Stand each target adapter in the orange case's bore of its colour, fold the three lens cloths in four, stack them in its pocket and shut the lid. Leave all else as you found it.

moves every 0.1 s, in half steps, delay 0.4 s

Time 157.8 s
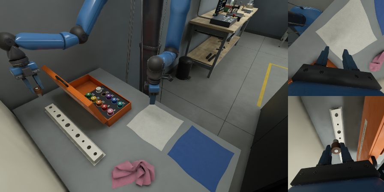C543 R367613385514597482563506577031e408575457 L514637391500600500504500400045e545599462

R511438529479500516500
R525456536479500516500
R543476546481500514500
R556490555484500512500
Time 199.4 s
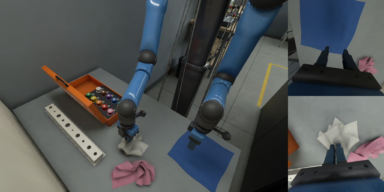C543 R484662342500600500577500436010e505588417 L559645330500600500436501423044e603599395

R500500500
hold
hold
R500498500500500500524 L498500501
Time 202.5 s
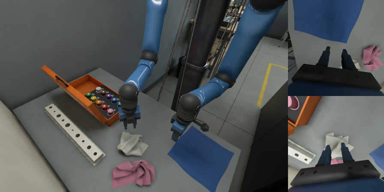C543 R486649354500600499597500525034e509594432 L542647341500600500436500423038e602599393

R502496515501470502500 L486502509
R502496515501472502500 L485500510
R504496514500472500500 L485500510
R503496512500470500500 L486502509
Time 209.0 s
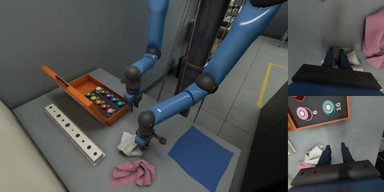C543 R489646382500600500564500577034e516599456 L505672339500600500436500423021e573593376

L503506501502500499495
hold
L503506501500500500500
hold
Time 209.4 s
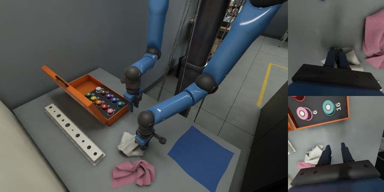C543 R489646382500600500564500577034e516599456 L505672339500600500436500423015e572593376

L503506501500500500497
L503506501502500499497
hold
L503508501
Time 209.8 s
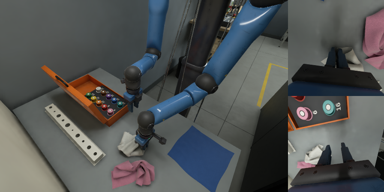C543 R489646382500600500564500577034e516599456 L505672339500600500436500423011e573593376

hold
L503506501
hold
hold
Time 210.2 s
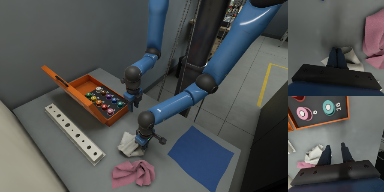C543 R489646382500600500564500577034e516599456 L505672339500600500436500423006e572593375

L503508501
L503508501500500500495
hold
L503506501
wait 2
L503508501
hold
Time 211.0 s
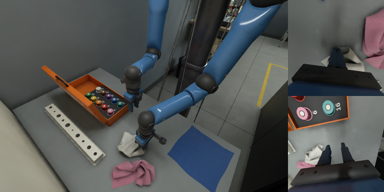C543 R489646382500600500564500577034e516599456 L505672339500600500436500423002e573593376

hold
hold
L503504501
L506500501
L508494502
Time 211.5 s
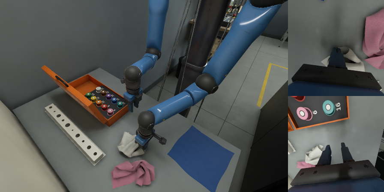C543 R489646382500600500564500577034e516599456 L505672339500600500436500423002e572593375

L513486501
L515478502499500498500
L520476502
L527482505
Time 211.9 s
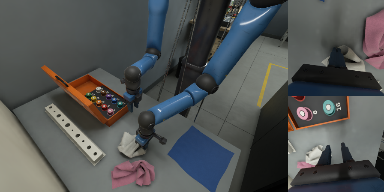C543 R489646382500600500564500577034e516599456 L506671339500600500436500423002e574594376

L535488506
L540492508
L540494508
L540494508
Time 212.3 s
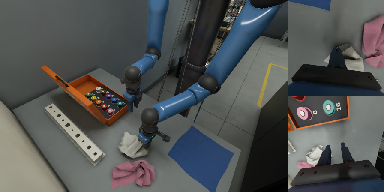C543 R489646382500600500564500577034e516599456 L510667339501600500436500423002e578595378

L541496509
L541496509
L540496508
L540494508
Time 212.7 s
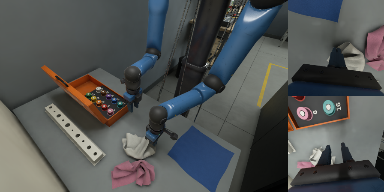C543 R489646382500600500564500577034e516599456 L520665341501600500436500423002e586597382

L540494508
L539496509
L533496508
L528496506
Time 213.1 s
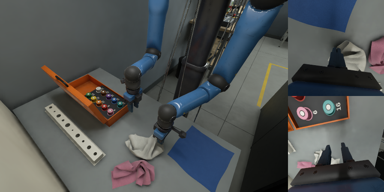C543 R489646382500600500564500577034e516599456 L528664343501600500436500423002e594599387

L522498505
L515500502
L508498502
hold
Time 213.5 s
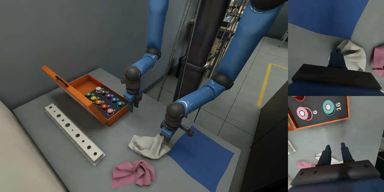C543 R489646382500600500564500577034e516599456 L536663344501600500436500423002e600599391

hold
L500500500
hold
hold
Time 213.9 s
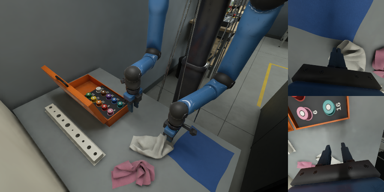C543 R489646382500600500564500577034e516599456 L538663345501600500436500423002e602599392

R501502494
R503504486
R506506475
R508508464500500500504
R510510456
R510512449500500500507
R512512448
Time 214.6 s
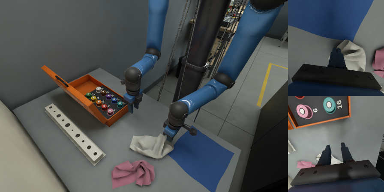C543 R489647379500600500564500577034e515599454 L538663345501600500436500423002e602599392

R512512448500500500510
R512514448
R512512448500500500513
R511510453
